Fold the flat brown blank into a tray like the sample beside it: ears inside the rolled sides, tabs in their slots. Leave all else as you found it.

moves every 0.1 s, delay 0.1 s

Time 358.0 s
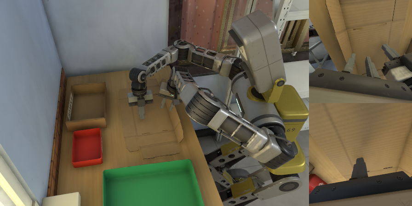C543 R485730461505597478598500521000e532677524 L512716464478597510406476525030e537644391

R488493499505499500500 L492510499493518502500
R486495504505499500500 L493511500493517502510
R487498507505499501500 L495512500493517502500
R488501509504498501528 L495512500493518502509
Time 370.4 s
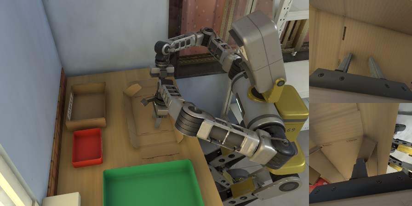C543 R505719497497594467598509518000e566677555 L501734459479598496482500598050e530662394

R474513474495499499500e471499484 L498480495
R484530475495499499500 L495464491500500500486
R491538484495500499500 L489460485
R494537492495500500500 L482465478500500499487
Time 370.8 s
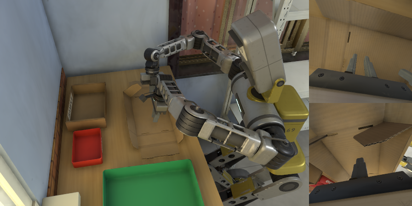C543 R497729487500592461598508518000e556680550 L499722455480598496482500598022e531656389

R498528498 L474478471
R500519500 L470490467500500499492
R500515501 L466498465
L465500465500500499500
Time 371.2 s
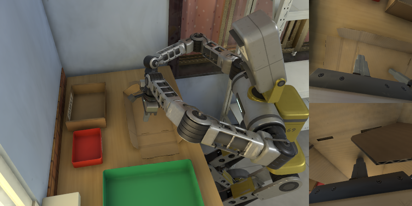C543 R496734487498591458598510518000e557682550 L486715441481598497482500598000e530655380

L465500465
L465499466500500499500
L470499471
L477499478500500499500
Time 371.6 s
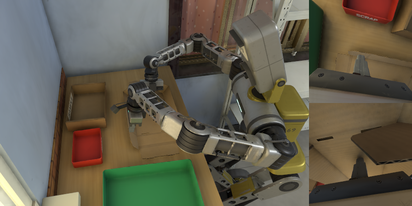C543 R496734487499591457598510518000e557682550 L473714427482598497483500598000e529659374

L487500488
hold
hold
hold
hold
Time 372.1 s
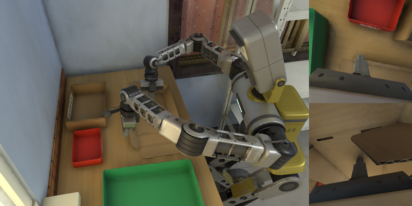C543 R496734487499590457598510518000e556682550 L470714424483598497483500598000e529660373

L498502501
L497503502
hold
hold
hold
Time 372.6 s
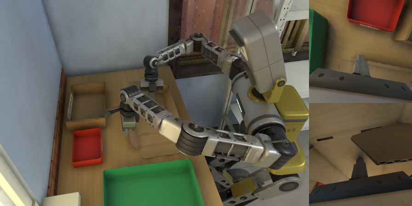C543 R496734487499590457598510518000e556682550 L469715424483598497483500598000e528660374

L498514500
L498526500
L499531500
L502528501e498507498
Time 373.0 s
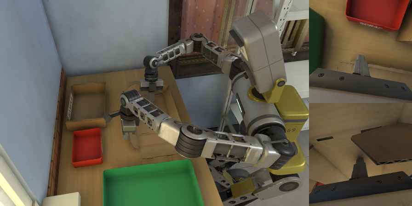C543 R496734487499590457598510518000e556682550 L469723424483598497482500598000e527664373

L512517503
L523504506500500499500
L530492513
L532488523500500498500
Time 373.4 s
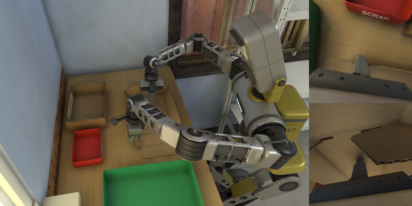C543 R496734487499591458598510518000e556682550 L478725426483598497482500598000e528661370

L525487534
L516489540
L504494541500500498500
L494500538
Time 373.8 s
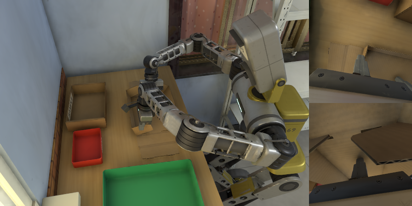C543 R496734487499591457598510518000e556682550 L485720442484599497482500598000e529659381

L486506531
L482509522
L482509513501500499500
L485508508
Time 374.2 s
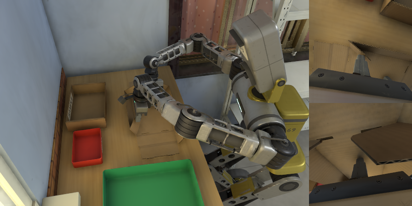C543 R496734487499590457598510518000e556682550 L479723452486599497482500598000e529665395

L489506504
L494502502
L503493498
L513483495
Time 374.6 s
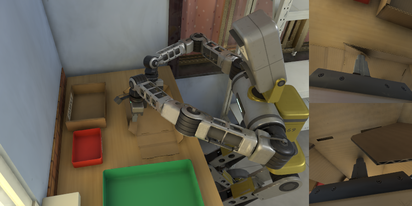C543 R496734487499590457598510518000e556682550 L478722452486599498482500598000e530666397

L522474491
L530472489500500501500
L538480488e505471469
L544490488
